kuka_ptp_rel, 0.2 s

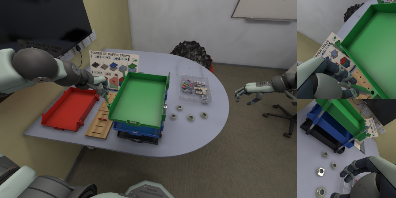R joints 138 34 -6 69 -35 -61 -64, 548 -351 306, 0 -1 -100, 39 92 -1, 31, tips 13 17 104, 20 61 105, 5 61 105, -9 34 55. L joints 160 58 46 128 68 -4 -26, 442 272 344, 1 0 -100, -100 0 -1, 6, tips 13 -28 104, 20 -45 105, 5 -47 105, -8 -36 47. Torso joints 725. Base. Camera 131 14 706, 65 12 -75, 19 -98 0

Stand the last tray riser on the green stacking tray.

R: PTP_REL {A1 -0.06, A2 -0.02, A3 0.06, A4 -0.06, A5 0.02, A6 -0.02, A7 0.03}
R: GRIP(31.1)
L: PTP_REL {A1 -0.95, A2 0.42, A3 -0.57, A4 1.35, A5 -0.95, A6 2.69, A7 0.65}
L: GRIP(0.0)
